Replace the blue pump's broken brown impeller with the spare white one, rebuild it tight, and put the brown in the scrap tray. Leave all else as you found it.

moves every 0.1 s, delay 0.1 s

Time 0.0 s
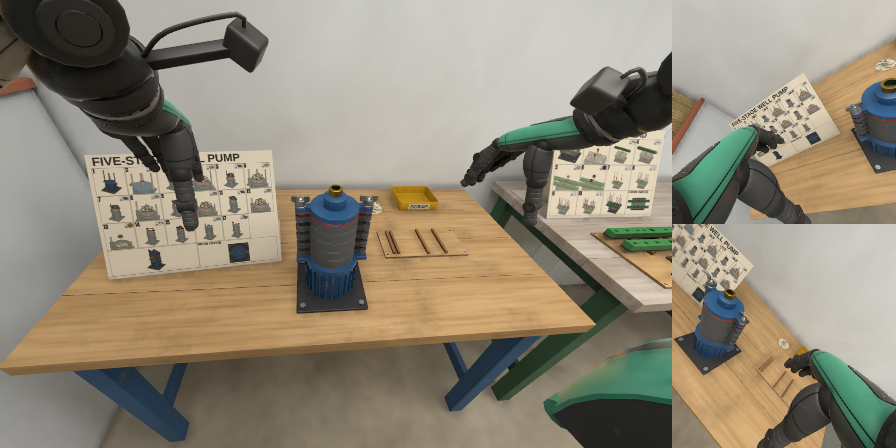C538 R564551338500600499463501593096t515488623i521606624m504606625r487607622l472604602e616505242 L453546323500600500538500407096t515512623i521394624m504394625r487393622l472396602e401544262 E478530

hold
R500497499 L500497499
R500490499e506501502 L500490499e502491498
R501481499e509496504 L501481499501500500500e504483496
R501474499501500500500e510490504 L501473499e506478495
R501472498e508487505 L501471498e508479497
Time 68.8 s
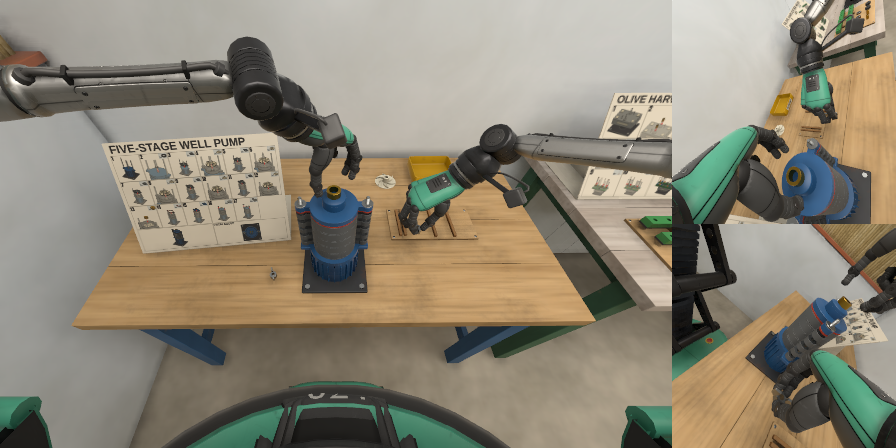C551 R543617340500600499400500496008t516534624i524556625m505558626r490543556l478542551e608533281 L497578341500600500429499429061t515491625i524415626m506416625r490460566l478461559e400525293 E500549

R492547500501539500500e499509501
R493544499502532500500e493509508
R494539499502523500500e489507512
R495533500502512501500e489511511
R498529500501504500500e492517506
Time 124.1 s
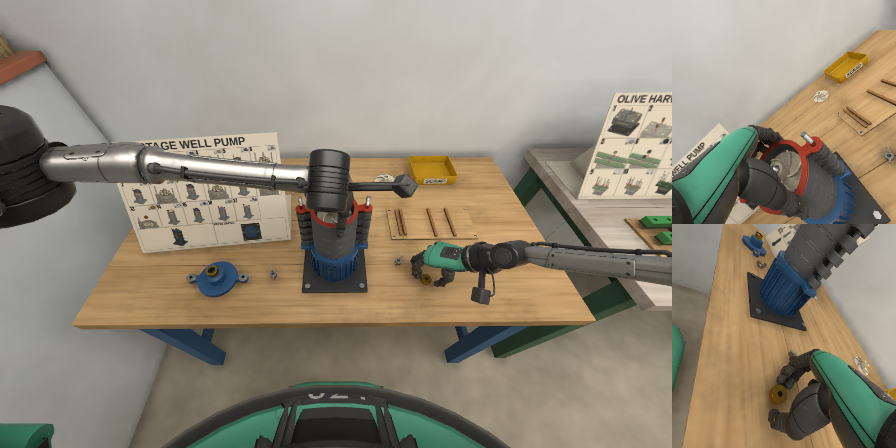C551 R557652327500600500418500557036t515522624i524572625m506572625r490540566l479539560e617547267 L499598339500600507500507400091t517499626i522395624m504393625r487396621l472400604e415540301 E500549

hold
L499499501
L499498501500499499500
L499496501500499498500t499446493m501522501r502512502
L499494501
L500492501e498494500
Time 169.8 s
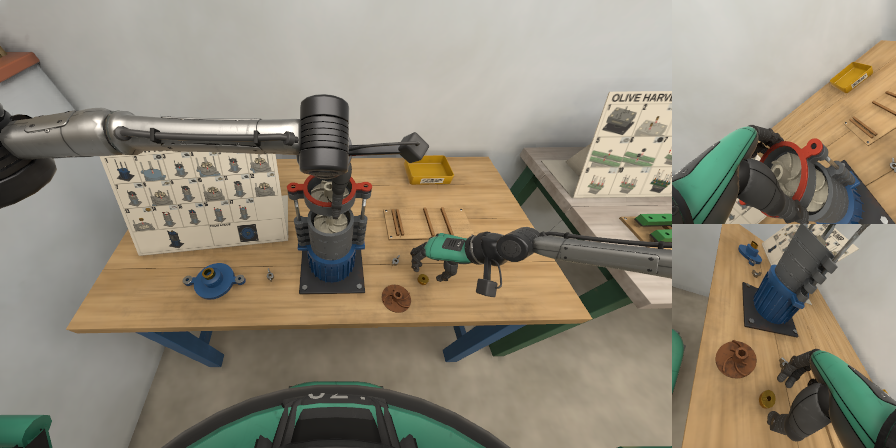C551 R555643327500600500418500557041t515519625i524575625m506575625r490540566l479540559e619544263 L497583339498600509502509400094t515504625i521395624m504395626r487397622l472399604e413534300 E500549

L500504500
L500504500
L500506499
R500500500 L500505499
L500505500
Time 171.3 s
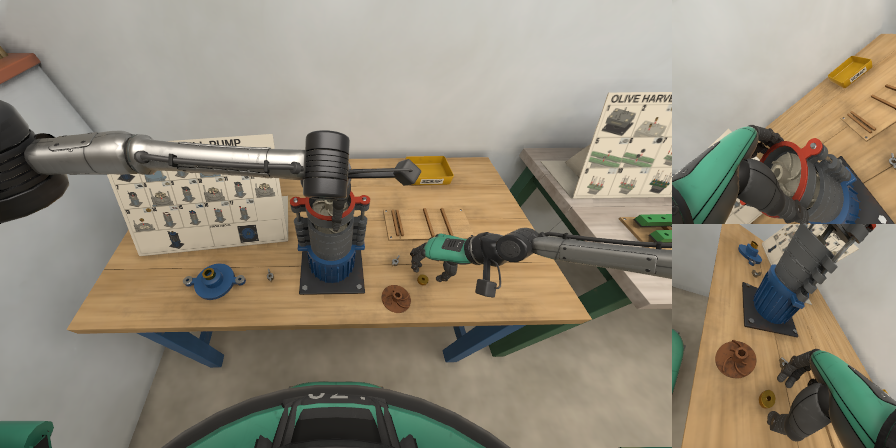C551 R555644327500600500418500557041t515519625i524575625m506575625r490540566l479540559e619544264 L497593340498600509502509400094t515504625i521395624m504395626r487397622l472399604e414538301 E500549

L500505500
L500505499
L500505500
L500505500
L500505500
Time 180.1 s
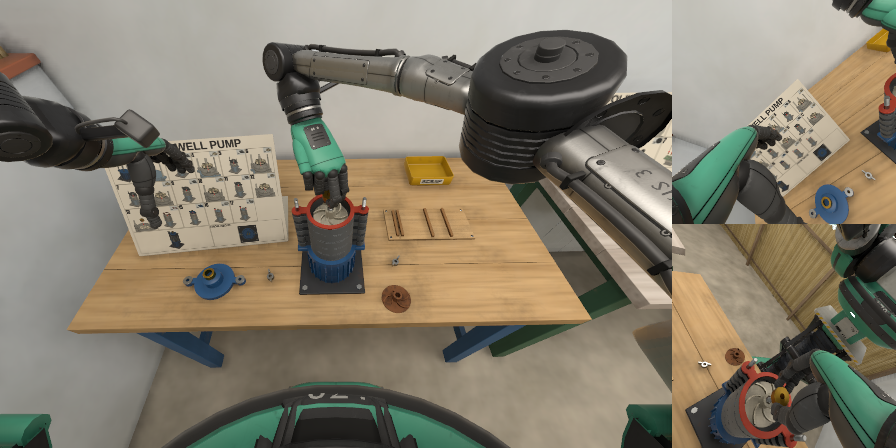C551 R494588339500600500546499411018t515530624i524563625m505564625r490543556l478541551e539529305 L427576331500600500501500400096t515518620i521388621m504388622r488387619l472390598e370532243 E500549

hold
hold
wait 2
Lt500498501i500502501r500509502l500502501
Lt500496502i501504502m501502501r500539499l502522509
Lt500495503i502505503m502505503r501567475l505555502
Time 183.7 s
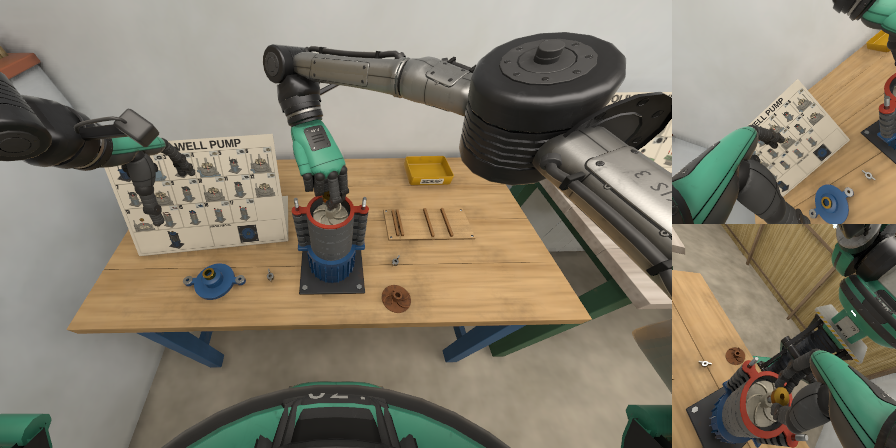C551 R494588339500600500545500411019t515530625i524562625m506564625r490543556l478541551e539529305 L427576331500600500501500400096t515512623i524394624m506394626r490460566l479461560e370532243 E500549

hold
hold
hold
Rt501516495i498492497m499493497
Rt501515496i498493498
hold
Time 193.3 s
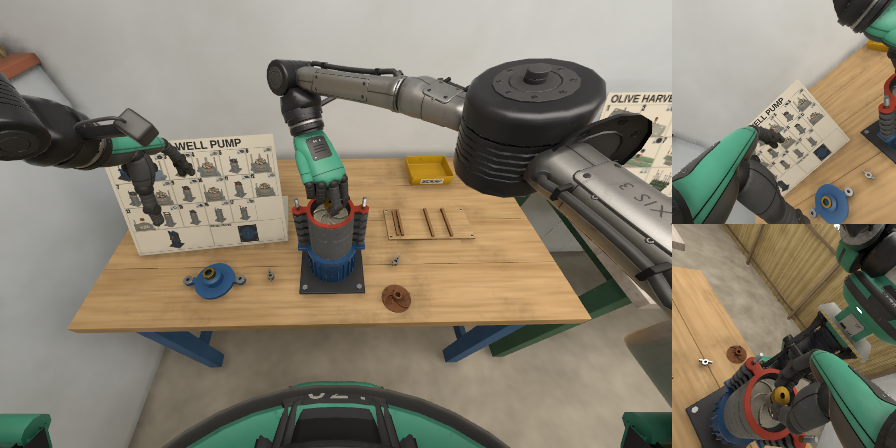C551 R495593340500600500545500411018t515531624i525563625m506565625r490543556l478541551e540533306 L427576331500600500501500400096t515512623i524394624m506394626r490460566l479461560e370532243 E500549

R501501500
hold
R501502500
hold
R502501501
R503500501t504520494i497490497m500489496
R502500500
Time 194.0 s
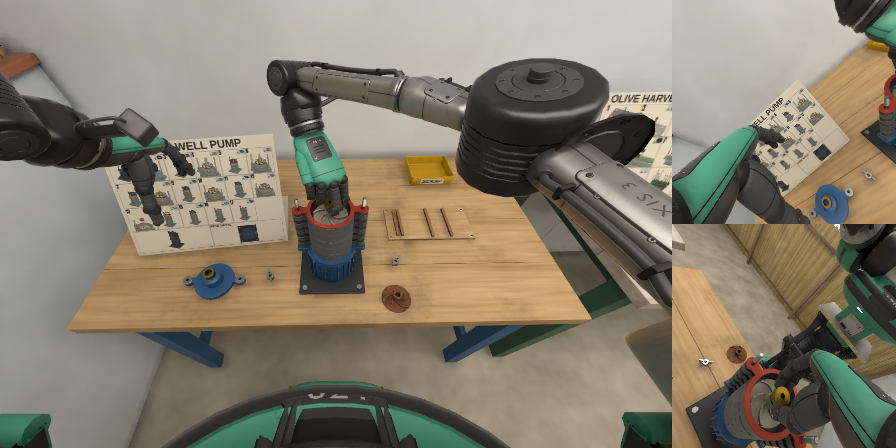C551 R495593339500600500545500411018t515530624i524562625m506565625r490543556l478541551e540533306 L427576331500600500501500400096t515512623i524394624m506394626r490460566l479461560e370532243 E500549

R501501500
R501502500
hold
hold
hold
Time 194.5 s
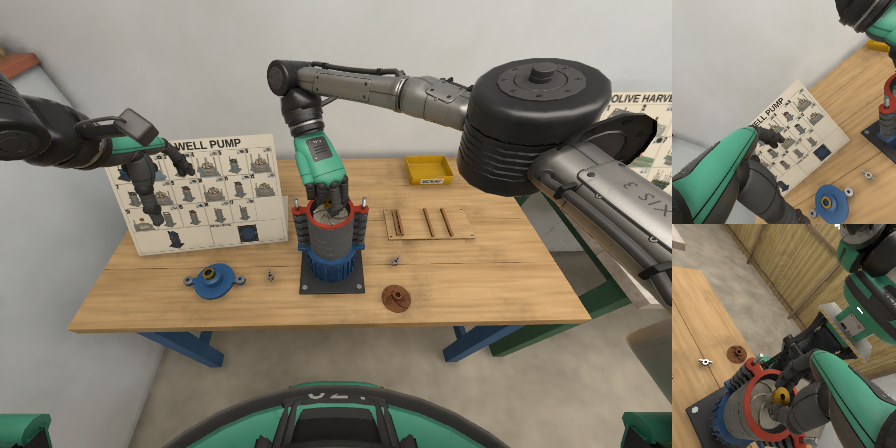C551 R495593339500600500545500411019t515529624i523562625m506564625r490543556l478541551e540533306 L427576331500600500501500400096t515512623i524394624m506394626r490460566l479461560e370532243 E500549

R502501500
hold
R501501500
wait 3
R502500499
R501500499
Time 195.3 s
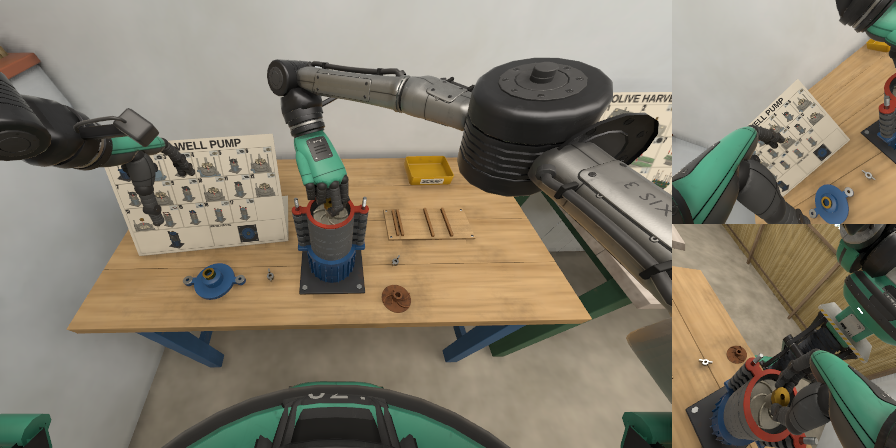C551 R495593339500600500545500411019t515529624i523562625m506564625r490543556l478541551e541533306 L427576331500600500501500400096t515512623i524394624m506394626r490460566l479461560e370532243 E500549

hold
R500501499t503523493i499491497m500491497
R500502499
hold
R502502499
R501501498
R500500499
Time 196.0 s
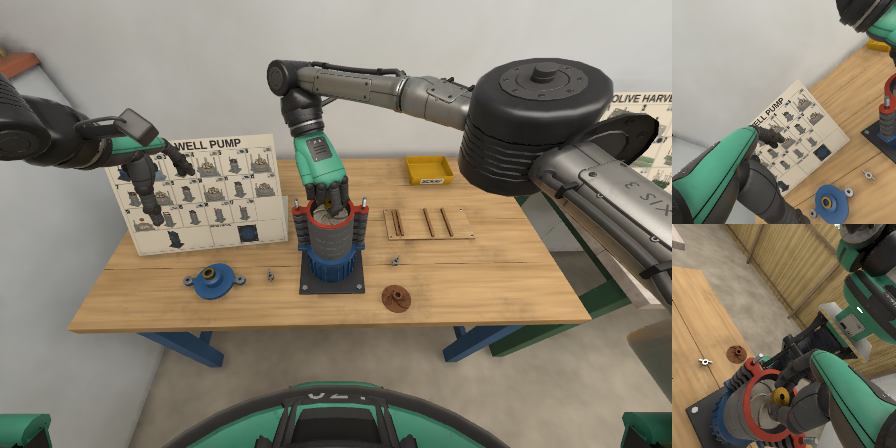C551 R495593339500600500545500411019t515529625i524561625m506563625r490543556l478541551e541533306 L427576331500600500501500400096t515512623i524394624m506394626r490460566l479461560e370532243 E500549

hold
R500501499
R500502499
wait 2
R499501498
R499500498
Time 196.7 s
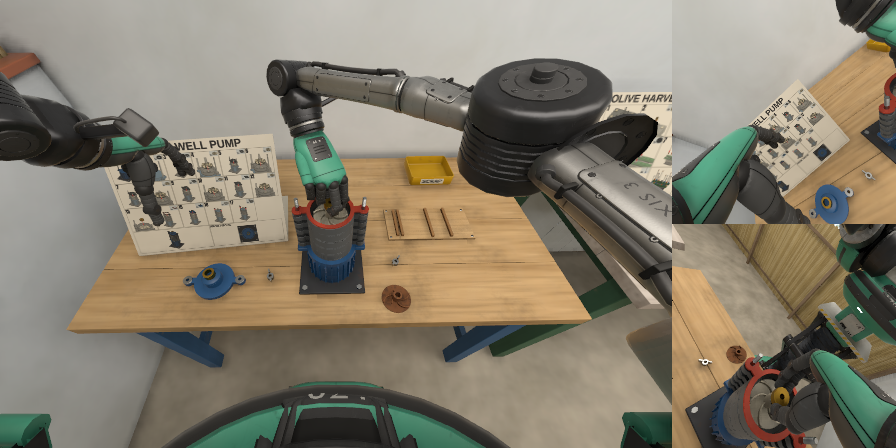C551 R495593339500600500545500411019t516529625i524562625m506563625r490543556l478541551e541533306 L427576331500600500501500400096t515512623i524394624m506394626r490460566l479461560e370532243 E500549

R499501499
R499501500
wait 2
R499501499
R498500499
hold
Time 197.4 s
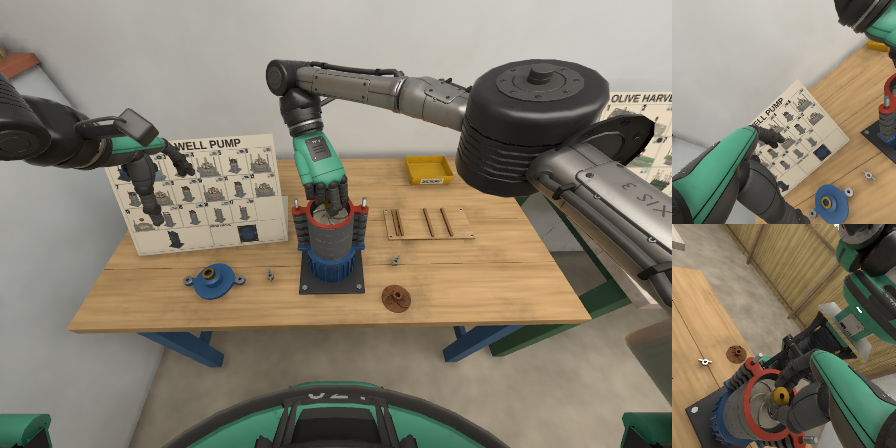C551 R494593339500600500545500411019t516530625i524562625m506564625r490543556l478541551e540533305 L427576331500600500501500400096t515512623i524394624m506394626r490460566l479461560e370532242 E500549

R499501500
hold
R499502500
hold
R498501499
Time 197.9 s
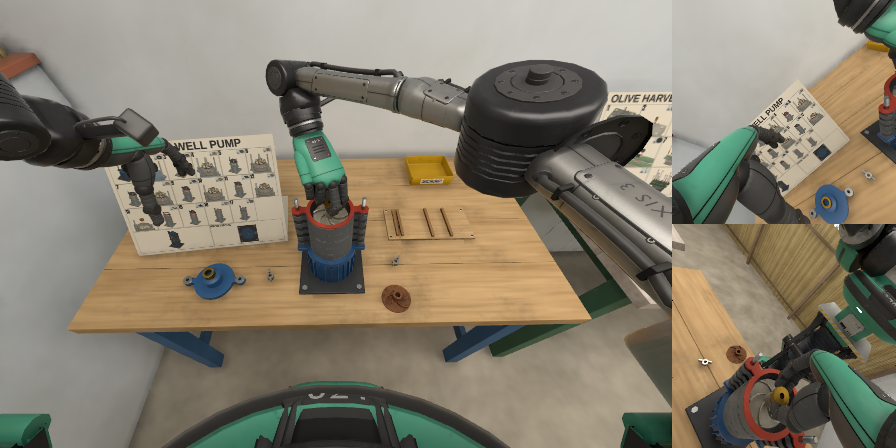C551 R494593339500600500545500411019t516530625i524563625m506564625r490543556l478541551e540533305 L427576331500600500501500400096t515512623i524394624m506394626r490460566l479461560e370532243 E500549

R497500500
Rt501521492
R497499500
R498499500
R499500500t500520493i497488496m500489496
hold
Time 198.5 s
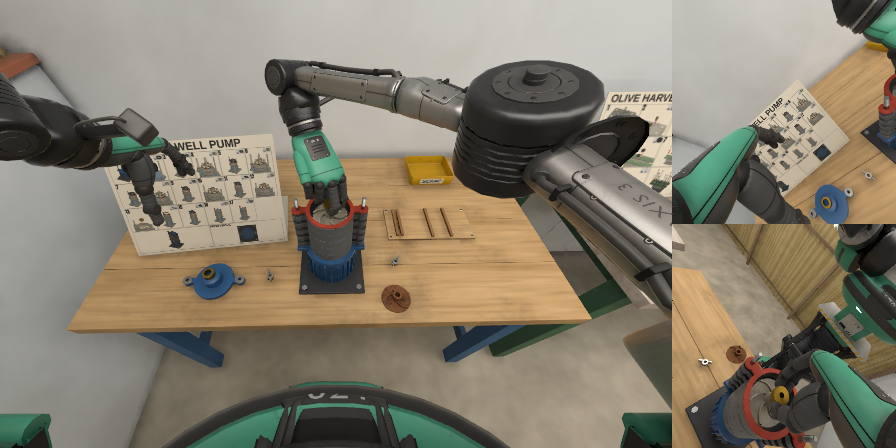C551 R494593339500600500545500411018t516531624i524564625m506565625r490543556l478541551e539533305 L427576331500600500501500400096t515512623i524394624m506394626r490460566l479461560e370532243 E500549

R499501500
R499502500
R498502500
R497502500
R496501501
R498500501
R500500501
R500501501
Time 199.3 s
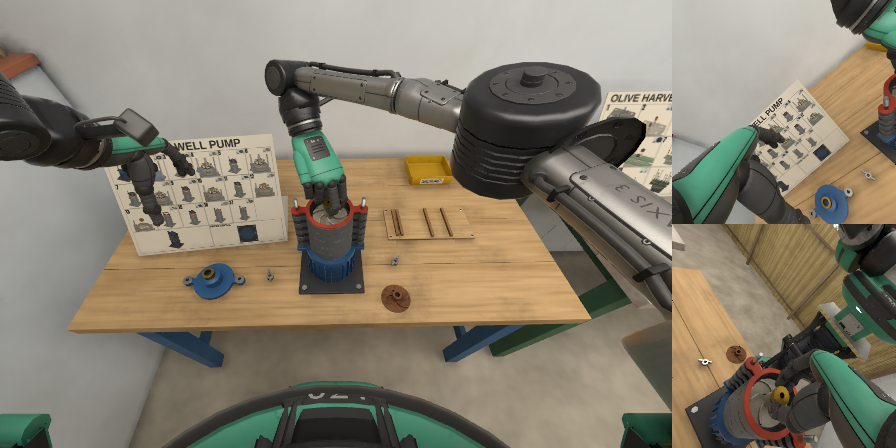C551 R494593339500600500545499411019t516531624i524564625m506565625r490543556l478541551e538534305 L427576331500600500501500400096t515512623i524394624m506394626r490460566l479461560e369532243 E500549

hold
R499502501
Rt500519494
R500501502
R499500502
hold
R500501501
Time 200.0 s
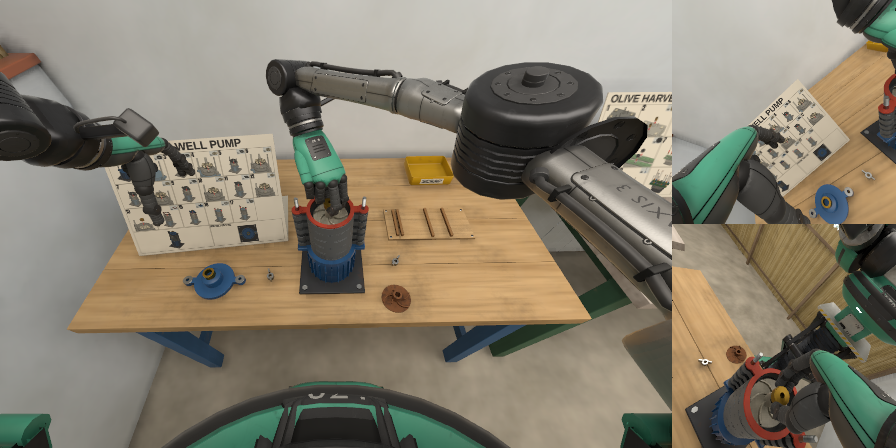C551 R494593339500600499545499411019t516531624i524564625m506565625r490543556l478541551e539534306 L427576331500600500501500400096t515512623i524394624m506394626r490460566l479461560e370532243 E500549

R500502500
hold
R500502502
R500501503
R500500503
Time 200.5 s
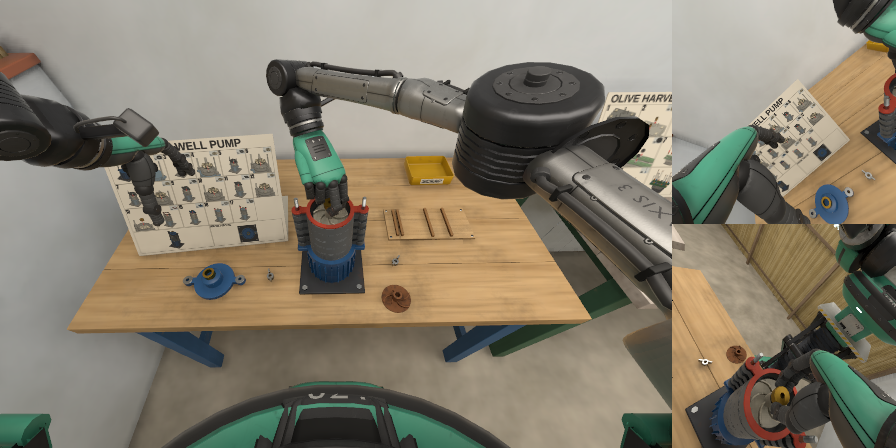C551 R494593339500600499545499411019t515531624i523564625m506565625r490543556l478541551e539534306 L427576331500600500501500400096t515512623i524394624m506394626r490460566l479461560e370532243 E500549

R500501501
hold
R500502500
hold
R500502501
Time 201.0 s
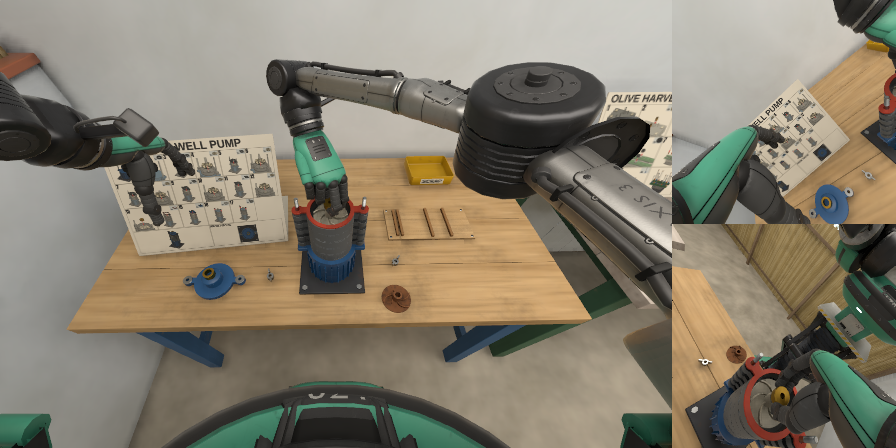C551 R495593339500600500545500411019t515530624i523563625m506565625r490543556l478541551e540534306 L427576331500600500501500400096t515512623i524394624m506394626r490460566l479461560e370532243 E500549

R501501502
R501500503
R502500504
R503499504
R501499502
R500500500
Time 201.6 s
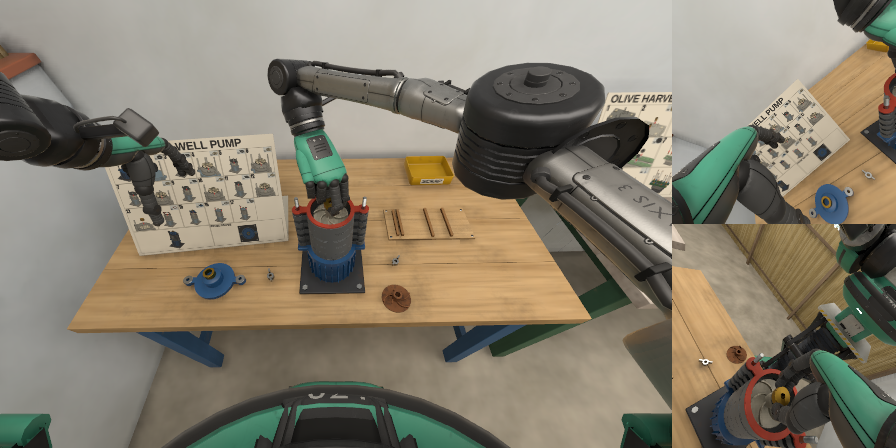C551 R495593340500600499545500411019t514531624i523563625m506565626r490543556l478541551e540534306 L427576331500600500501500400096t515512623i524394624m506394626r490460566l479461560e370532243 E500549

R501501500
R501502501
hold
R501502501
R502501501
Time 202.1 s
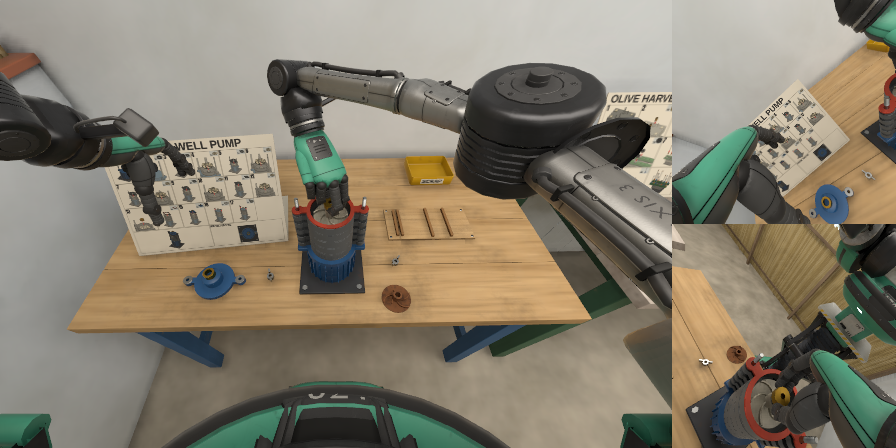C551 R495593339500600500545500411019t514530624i523563625m506565625r490543556l478541551e540534306 L427576331500600500501500400096t515512623i524394624m506394626r490460566l479461560e370532243 E500549

R502500501
Ri499490497m500488495
R501501501
R501502501
R501502501
hold
R503501501t503520493
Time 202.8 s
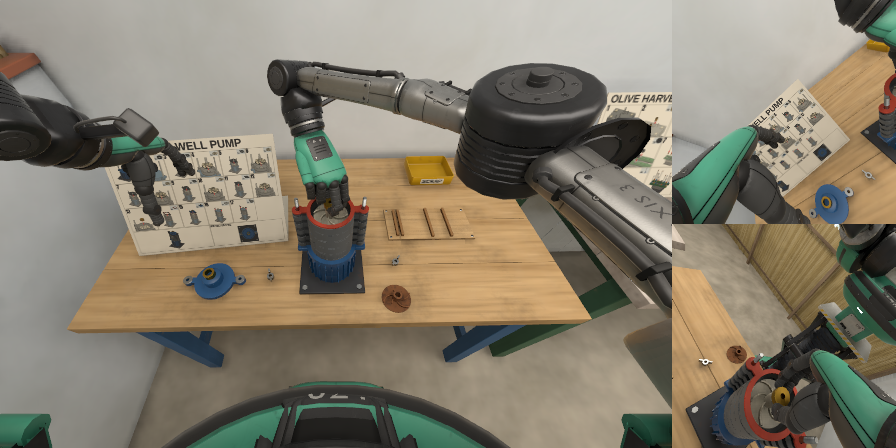C551 R495593339500600500545500411018t514530624i524562625m506564625r490543556l478541551e540534306 L427576331500600500501500400096t515512623i524394624m506394626r490460566l479461560e370532243 E500549

R502500500
R501501500
hold
R501502500
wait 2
R502501500
R502500500
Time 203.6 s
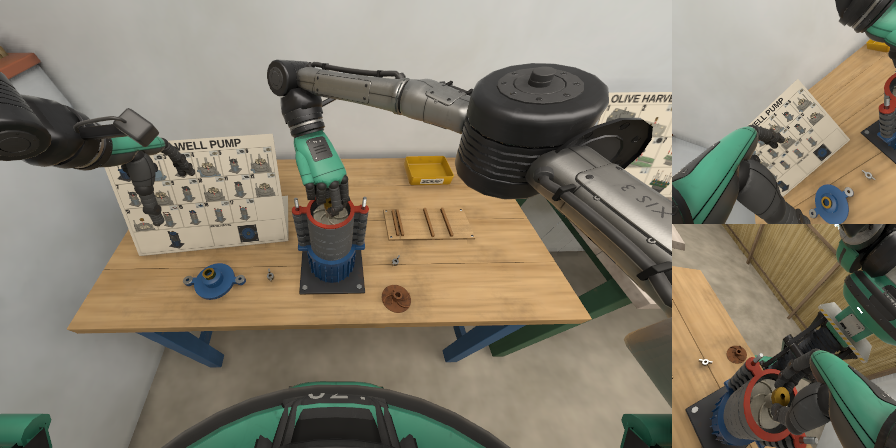C551 R495593339500600500545500411019t514530624i524562625m506564625r490543556l478541551e541534306 L427576331500600500501500400096t515512623i524394624m506394626r490460566l479461560e370532243 E500549

R501501500
Rt504522493m500490496
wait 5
R501501500500524500500 L499508500500503500500t500494502i500505501m500502500
R501501500500548500500e529505503 L497517499500508500500t500486502i500511501m500507500
R501501500500561501500 L494532498500514500500t500483502i500515501m500511500
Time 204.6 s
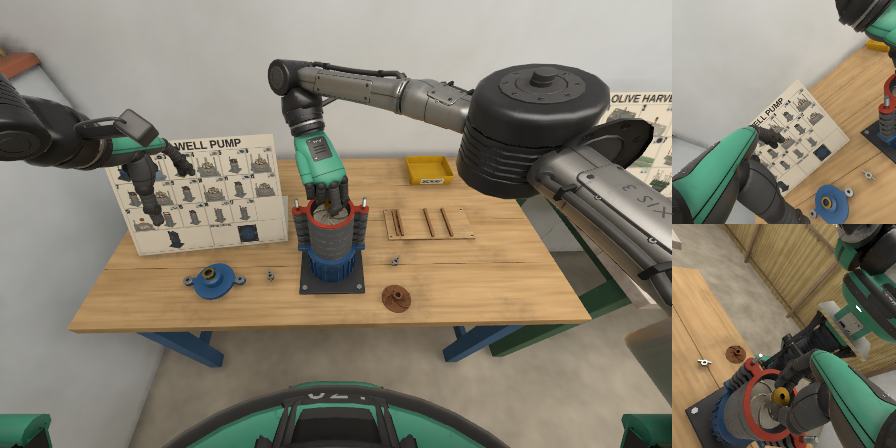C551 R495593339500600500526500404019t515530624i524562625m506564625r490543556l478541551e546535306 L427578331500600500498500400096t515509624i524397625m506395625r490460566l479461560e370533241 E500549

R501501500500562501500e557504500 L492543497500519500500t500487500i500513500m500512500
R501501500500563501500 L490553497500523500500t500492500i500505500m500512500
R500501500499563501500e566500489 L490556497500525499500i500505500m500511500
R500501500499563501500 L489558496500525499500t500495500m500501500r500500499
R501501501500562501500e558490481 L489557497500525499500t501488499i500507500m500501499r500500498l500500498
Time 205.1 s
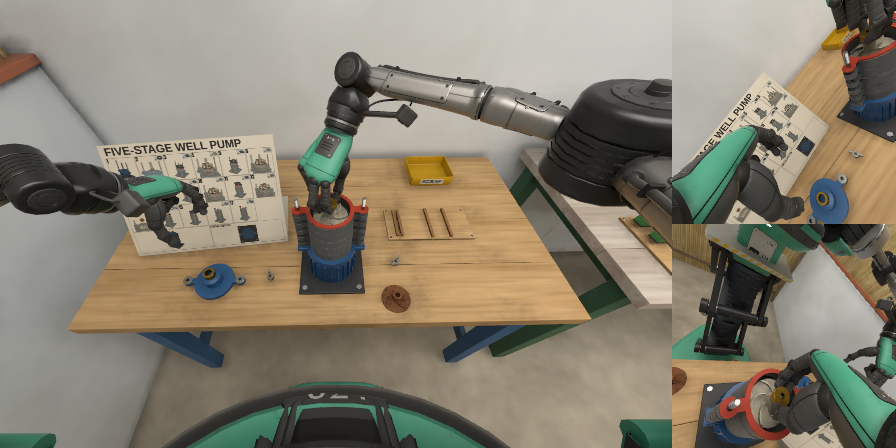C551 R495593339501600500428501431018t515530624i524562625m506564625r490543556l478541551e575536304 L423602329500600500462500407064t515492625i524413625m506413625r490460566l479461560e369535238 E500549

R501501501500559501500 L489552497501523500500t500499500i500501500m500502500r500499500l501500500
R501501500500555502500e536473482 L491547498501520500500t500503500r500500501l500500501
R500501500500549502500t503520494i497488496 L493539498501515500500r500500501l500500501
R500500500500541502500e510465491 L496530499500509500500
R500500500500536501500 L497523499500505500500
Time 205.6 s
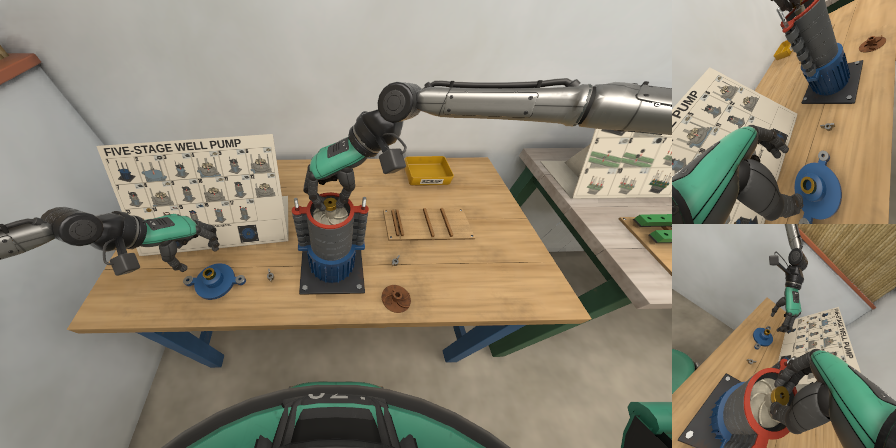C551 R495593339500600500402500518019t516530624i524563625m506564625r490543556l478541551e590523296 L418626328500600500433500425061t515490625i524415625m506415625r490460566l479461560e370539245 E500549

R500501500500535500500e497473496 L498519500500504500500
R500501499500536500500e499493499 L499515500
R501501499500537500500e500508502 L500510500
R501501500500538500500 L500506500
R500501500500545500500t501520493i498489496 L501505499
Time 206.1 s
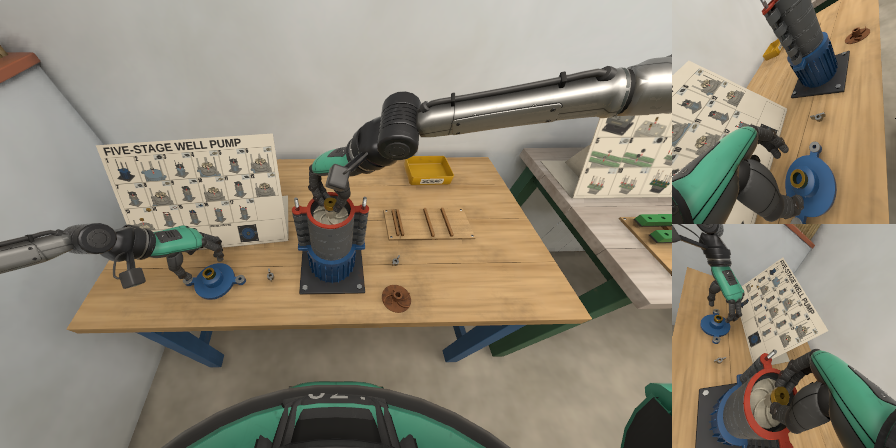C551 R495593338500600500426500568018t516530625i524563625m506564625r490543556l478541551e590518295 L418633328500600500430500429061t515491624i524415625m506415625r490460566l479461560e371540248 E500549

R500501499500554500500e470501515
R500501500500560500500
R500501500500562499500e449502519
R500501500499563499500 L500499501
R501501500499563499500e445510513
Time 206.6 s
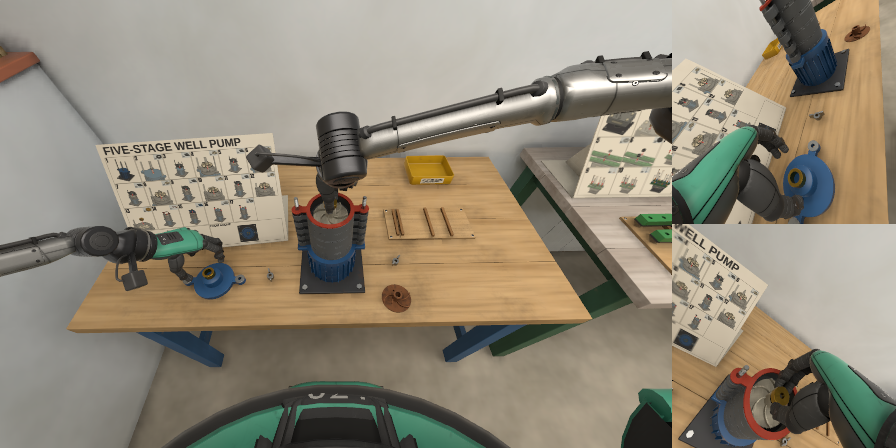C551 R494593339499600500520500598019t516530624i524563625m506564625r490543556l478541551e569520304 L418635328500600500430500429061t515491624i524415625m506415625r490460566l479461560e371541248 E500549

R501501499499563499500
R501501499499562499500e453519506
R501502499499562499500e454507501
R500501499499561500500
R500500499499545500500
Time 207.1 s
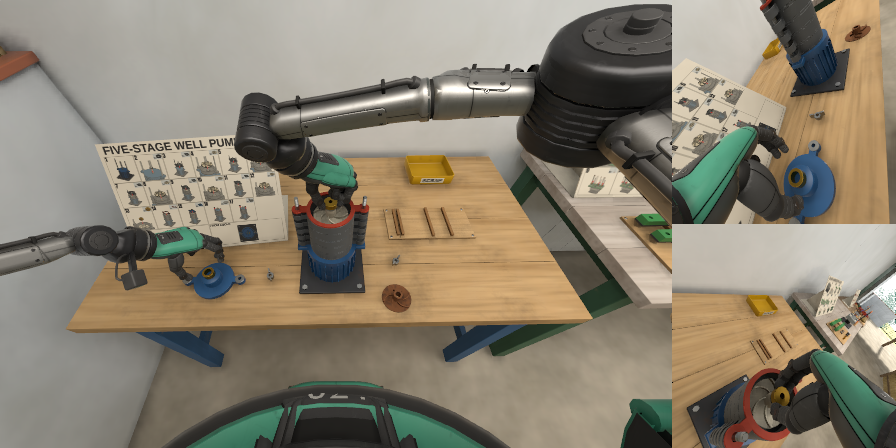C551 R494593339500600500596500528019t516530624i524562625m506564625r490543556l478541551e547525306 L418635328500600500430500429061t515491624i524415625m506415625r490460566l479461560e371540248 E500549

R501501498499522500500
hold
R500501498
R500499499500500500500
hold
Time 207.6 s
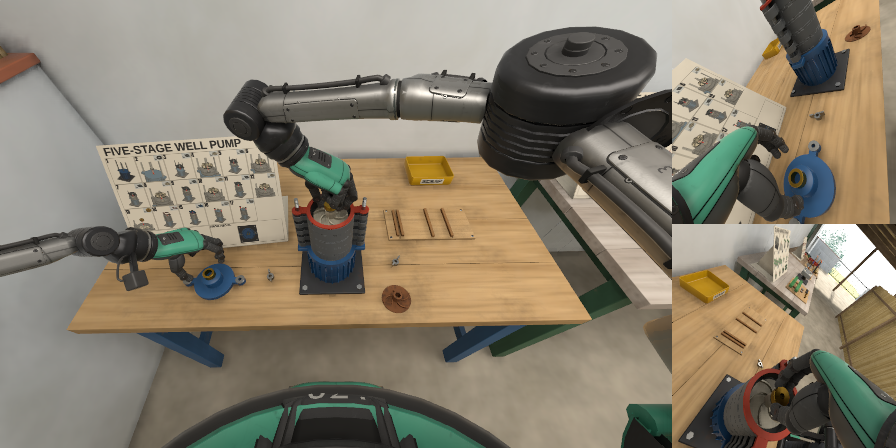C551 R494593339500600500600500497019t516530624i524563625m506564625r490543556l478541551e544528306 L418635328500600500430500429061t515491624i524415625m506415625r490460566l479461560e371541248 E500549

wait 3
Rt501511497i499495498m500495498
Rt499500500i500499500m500499500
Rt500499500i500501500m500501500
Rt500499500i500502500m500502500
Rt500498500i500502500m500502500
R500500500t500498500i500502500m500503500
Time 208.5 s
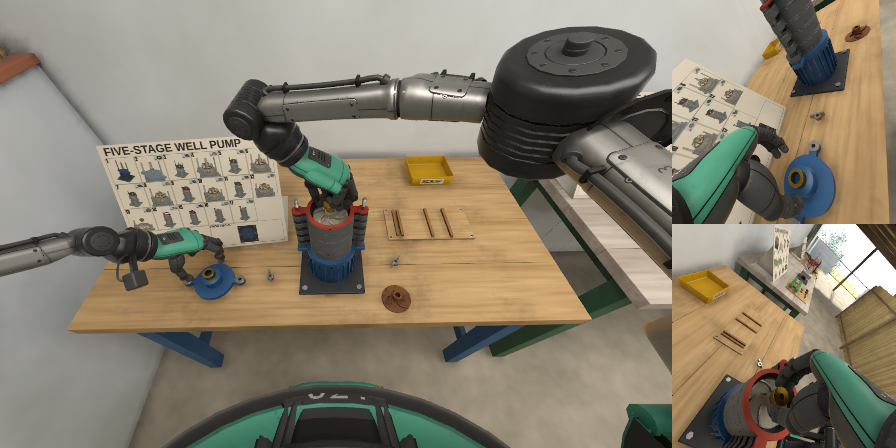C551 R494593339500600500600500498024t516527625i525566625m506566625r490543556l478541551e544528306 L418635328500600500430500429061t515491624i524415625m506415625r490460566l479461560e371541248 E500549

Rt500494500i499506500m500505500r500498504l500500502
Rt500495500i499506500r500499503l500499503
Rt499497500i499504500r500498507l501498506
Rr500500504
R500500500500486500500r500500504l500500503e504486499
R500501499500463500500r500500502l500500502
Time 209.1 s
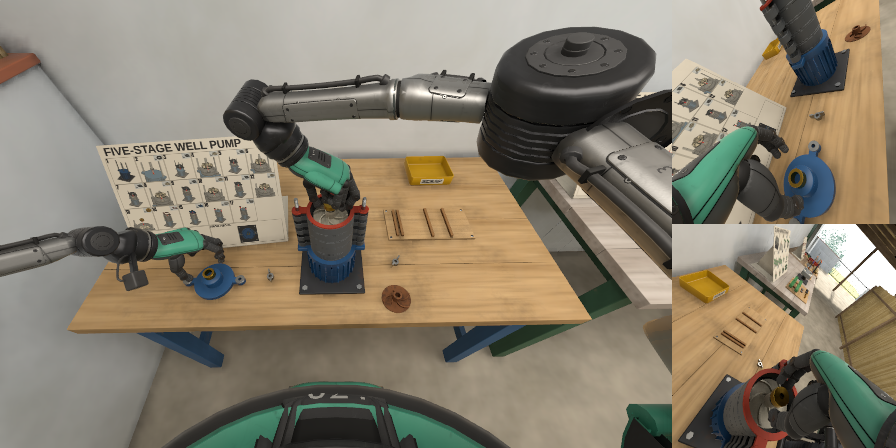C551 R494593339500600500600500498034t515522625i523571625m506571625r490541562l479539556e544528306 L418635328500600500430500429061t515491624i524415625m506415625r490460566l479461560e371541248 E500549

R501500499500446500500r500500502e525473499
R501500498500440500500
R501499499500439500500r500500501l501500501
R501499499500438500500r500499501
R501499500500438500500
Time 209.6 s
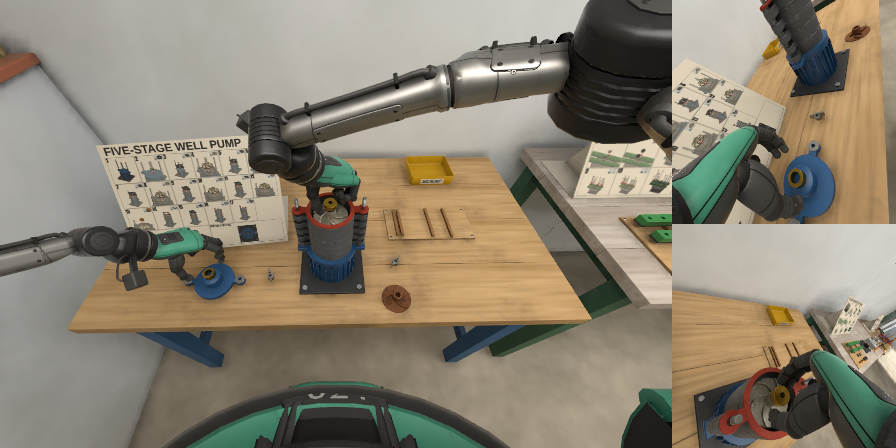C551 R494594339500600500558500581034t515522625i523571625m506571625r490541565l479539559e562516304 L418635328500600500430500429061t515491624i524415625m506415625r490460566l479461560e371541248 E500549

R501499500500438500500r500499501l500500501e552495487
R501500500500439500500
R501499500500439501500e546499482
R501500500501444501500
R501499501501454501500e523498488
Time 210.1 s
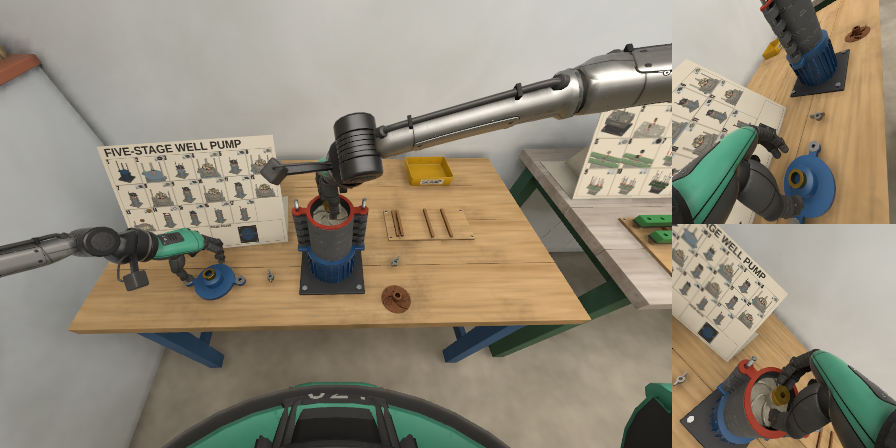C551 R494594338501600499465501594034t515522625i523571625m506571625r490540566l479539560e582515299 L418635328500600500430500429061t515491624i524415625m506415625r490460566l479461560e371541248 E500549

R500499502500462501500
R500499502499465501500
R500500502499466501500
R500500502500466501500e510532501
R501500502500466501500e507546504
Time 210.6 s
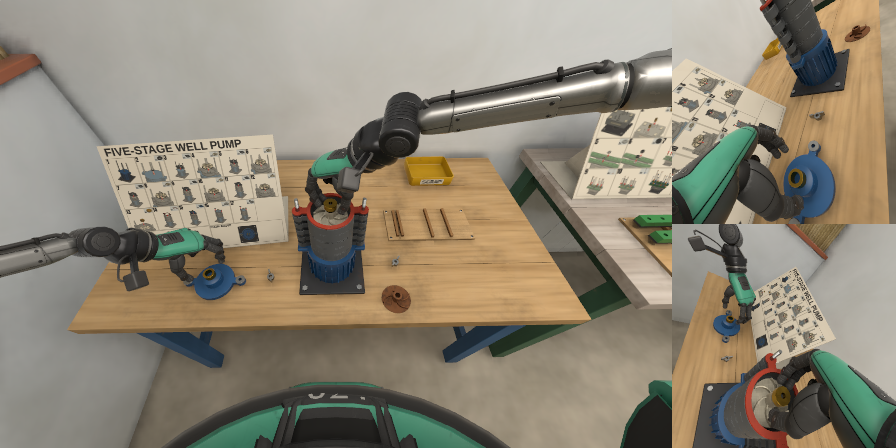C551 R495594338501600500409501542034t515522625i523571625m506571625r490540566l479539560e590520296 L418635328500600500430500429061t515491624i524415625m506415625r490460566l479461560e371541248 E500549

R502501502499462500500e501555505
R501500501500454499500
R500501500500446500500
R499500500500441500500
R499500500499439500500
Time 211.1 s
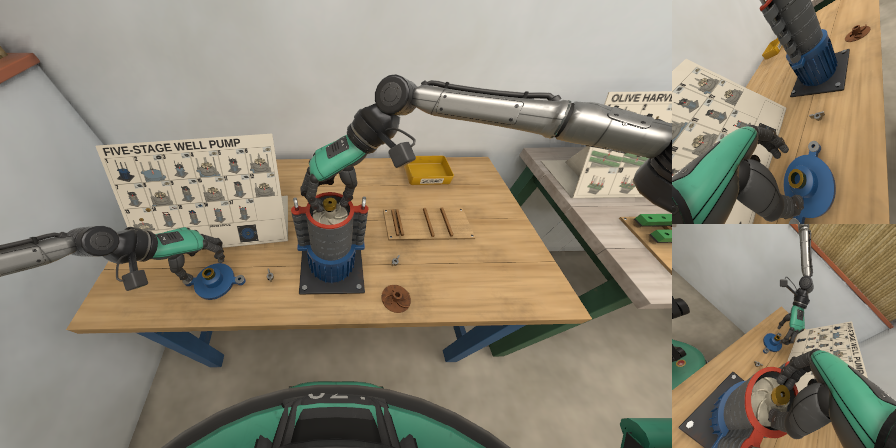C551 R495593339500600500406500466034t515522625i523571625m506571625r490540566l479539560e581539301 L418635328500600500430500429061t515491624i524415625m506415625r490460566l479461560e371541248 E500549

R499500500500438499500e439500517
R499500500500438499500e434492513
R499499500501438499500
R499499500501438498500
R499500500501437498500e445490498
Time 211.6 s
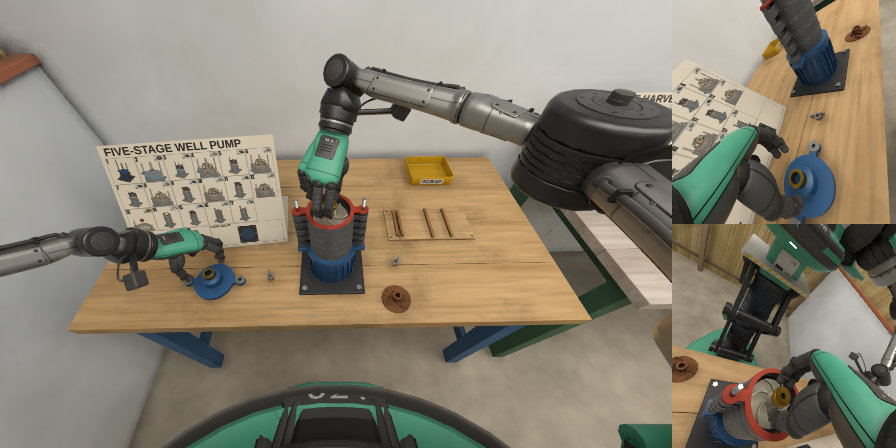C551 R495594339498600500475499403034t515522625i523571625m506571625r490540566l479539560e556539306 L418635328500600500430500429061t515491624i524415625m506415625r490460566l479461560e371541248 E500549

R499499501501445498500t500505499i500497500m501497500e459483496
R500498501501467498500t500506499i500496500m501496500
Rt500505500m500495500
R502500501501498499500t500503500i500496500m500495500
Rt500498500i500496500m500495500
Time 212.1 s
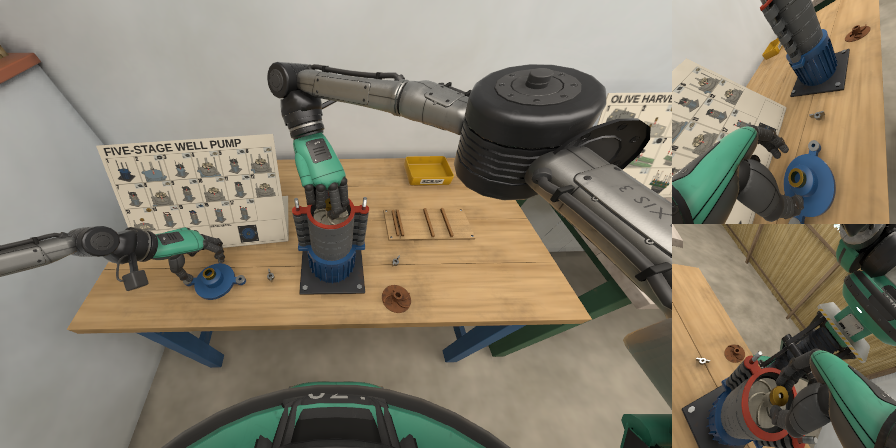C551 R494594338499600499546499411026t515526624i523568625m507567625r490540566l479539560e540534306 L418635328500600500430500429061t515491624i524415625m506415625r490460566l479461560e371541248 E500549

Rm500495500
R500499500i500496500m499500500
Ri500496500m500501500
Rt500501500i501500500m500498499
Rt501510498i499497499m500494498r500500499l500500499
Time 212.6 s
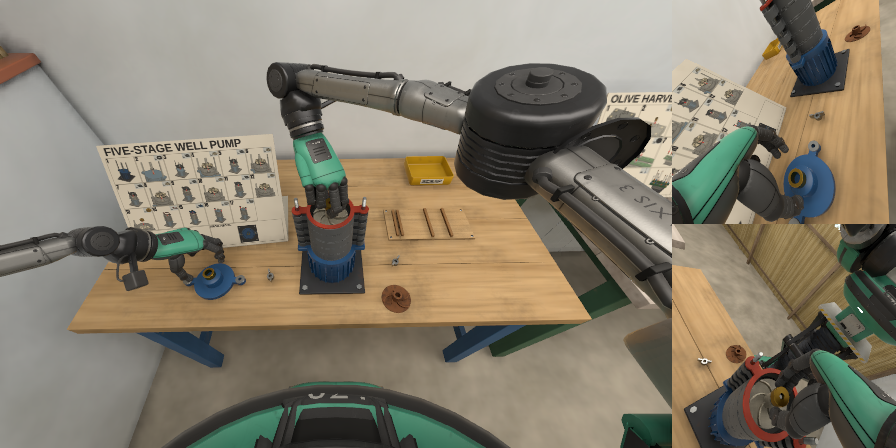C551 R494594339500600499546500411024t515525624i524564626m506564625r490540566l479539560e540534306 L418635328500600500430500429061t515491624i524415625m506415625r490460566l479461560e371541248 E500549

Rt502518496i499493498m500490497r500500497l501500497
Rt502517495i499492497m500490496
Rt502517495i499491497m499490496r500500497
Ri498491497m499489496r500500497l501500498
Rt502517495l500500498
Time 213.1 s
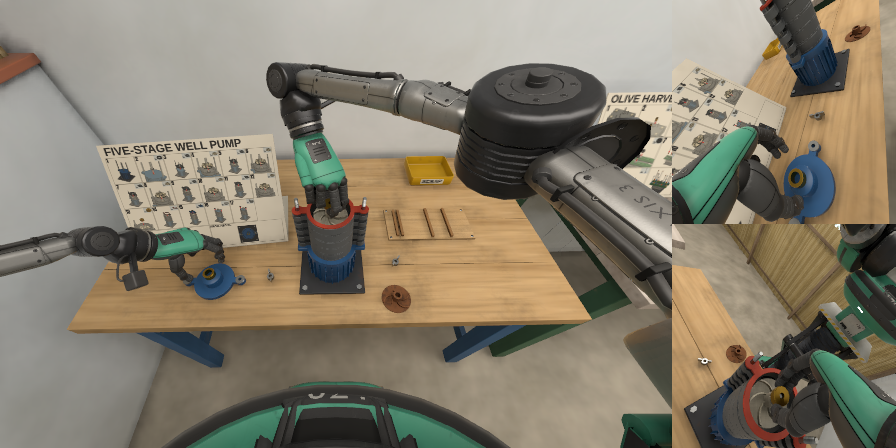C551 R494594339500600500546500411019t515528624i524563625m506562625r490540562l479539556e540534305 L418635328500600500430500429061t515491624i524415625m506415625r490460566l479461560e371541248 E500549

Ri498490497r500500497l500500498
Rt502518495i499490497r500501497l500500498
R500500500500507500500t502519494m500489495l500501498
R501500501501529500500r500501497l500501498
R501500501500549500500l500501498e531505503
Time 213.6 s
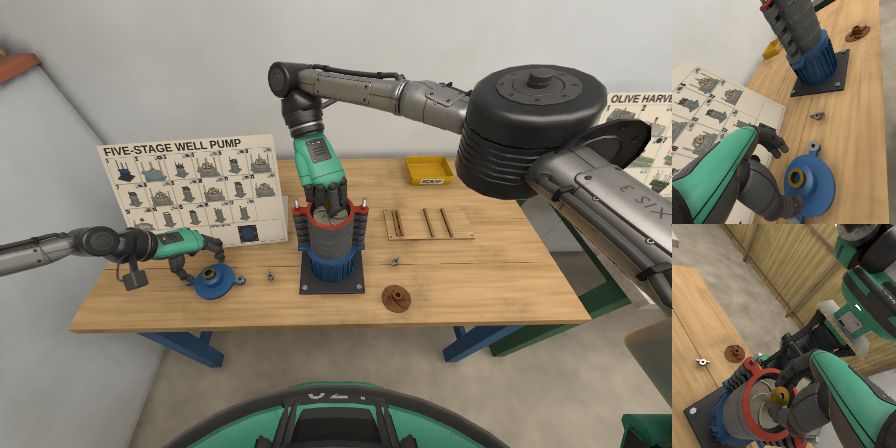C551 R494594339500600500539500408019t515528624i524563625m506562625r490541559l479540553e540534306 L418635328500600500430500429061t515491624i524415625m506415625r490460566l479461560e371541248 E500549

R502500501500560501500
R502500501500562501500r500501499l500501499
R502500501500563501500e565502495
R502500501499563501500
R502500501500563501500m499488495r500502499e563494484
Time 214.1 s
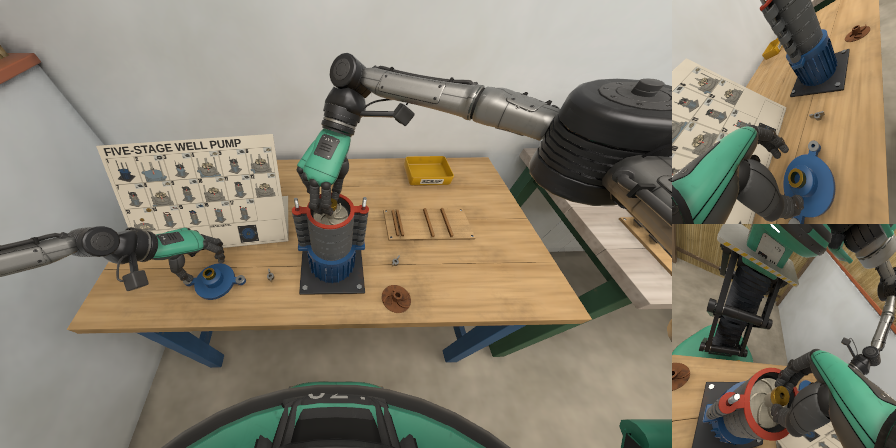C551 R494594339501600501433501426019t514529624i524563625m507562625r490542556l478541551e570536305 L418635328500600500430500429061t515491624i524415625m506415625r490460566l479461560e371541248 E500549

R502500500500561501500
R502499500500558501500e546482481
R502499500500554502500e532471484
R501499500500547502500
R501499499500540501500
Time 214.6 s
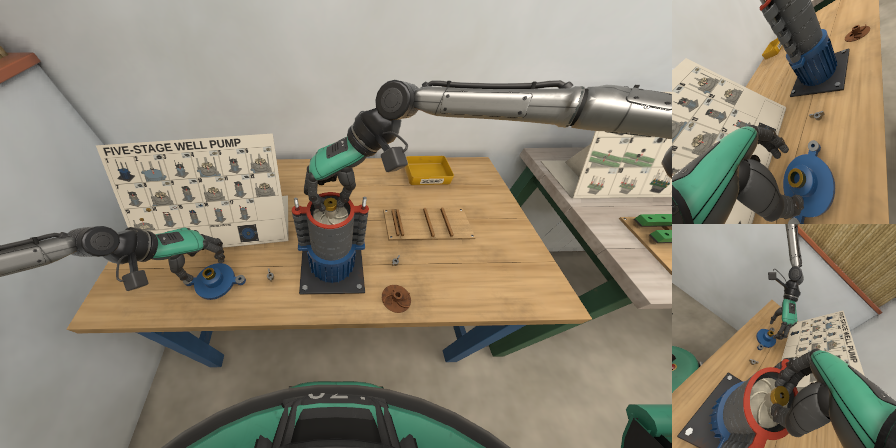C551 R495594339500600500401500514019t515529624i524563625m506562625r490543556l478542551e589526297 L418635328500600500430500429061t515491624i524415625m506415625r490460566l479461560e371541248 E500549

R501499499500536501500
R501499499500534500500e497473496
R501500498500535500500e499493499
R501500498500536500500e499506502
R501500499501537500500
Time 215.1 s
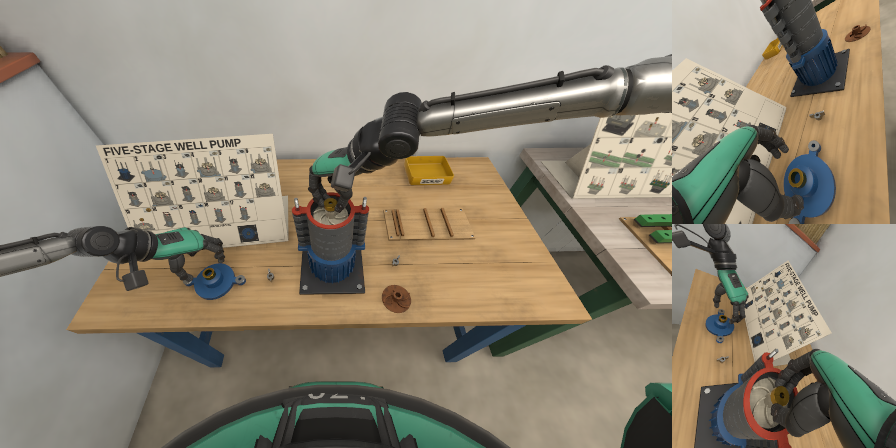C551 R495594338500600499428500569019t515529624i524563625m506562625r490543556l478542551e590518295 L418635328500600500430500429061t515491624i524415625m506415625r490460566l479461560e371541248 E500549

R500500499500544499500
R500500499500554499500e468502516
R500500499500561500500
R499500499500562500500e449501519
R499500499500562499500
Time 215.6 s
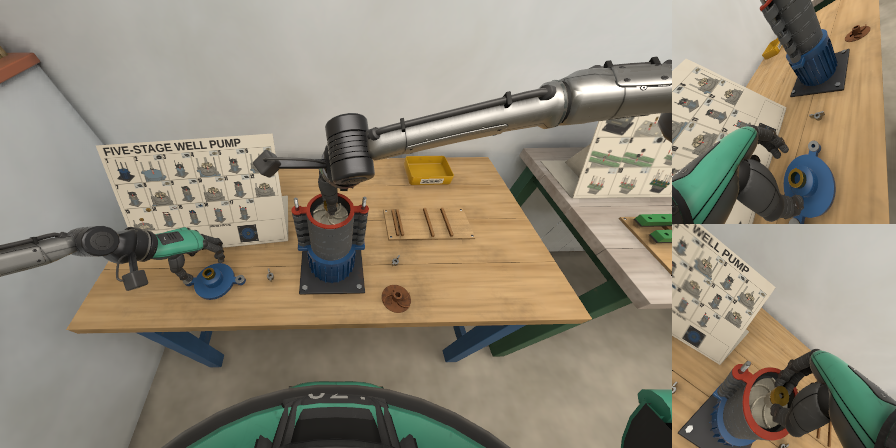C551 R495594339499600499512501599019t515529624i524563625m506562625r490543556l478542551e574520302 L418635328500600500430500429061t515491624i524415625m506415625r490460566l479461560e371541248 E500549

R499500499500562499500
R499500499500562499500e449516509
R499500500499562499500
R499500500499562499500e454503500
R499500500499561500500e459501498
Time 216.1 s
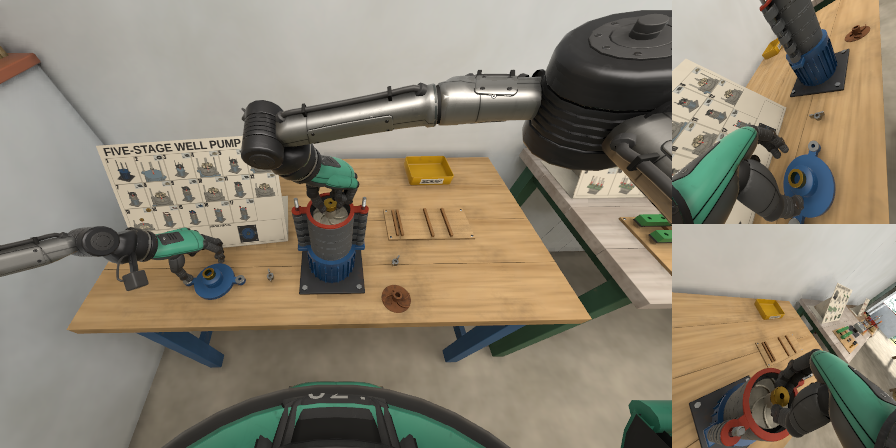C551 R495594339500600500593500536019t514528624i524562625m506562625r490543556l478542551e550526306 L418635328500600500430500429061t515491624i524415625m506415625r490460566l479461560e371541248 E500549

R499499500500543500500
R500500500499519500500
R500500500499504500500
hold
Rt503517496i499492498m500490496
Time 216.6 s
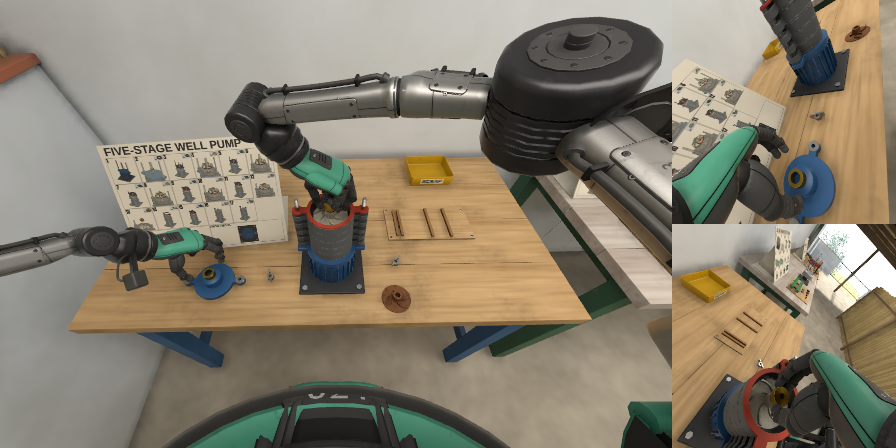C551 R495594339500600500600500499019t514528624i524563625m506562625r490543556l478542551e543527306 L418635328500600500430500429061t515491624i524415625m506415625r490460566l479461560e371541248 E500549

Rt501507498i499497499m500496498
Rt500499500i500501500m500501500
hold
Rt500498500i500502500m500501500
Rt500498500i500502500m500502500
Rt500496500i500505500m500505500
Rt500496500i500505500m500509500r500499502l500499504
Rt501498500i500504500m500506500r500498506l500499503
